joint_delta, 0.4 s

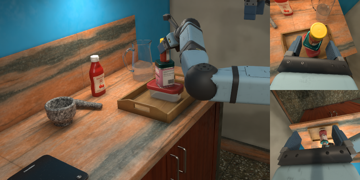R joints 107 12 -67 99 -68 112 -85, 433 12 418, 0 0 -100, 0 100 0, 94. L joints 92 28 -83 89 56 -58 -133, 762 70 266, 73 -31 -61, -39 -92 0, 73. Torso joints 204. Camera 127 1176 647, 55 -73 -41, -81 -58 -6

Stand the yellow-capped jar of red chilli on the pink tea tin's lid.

R501500500499500501500500 L552558522601547435521500
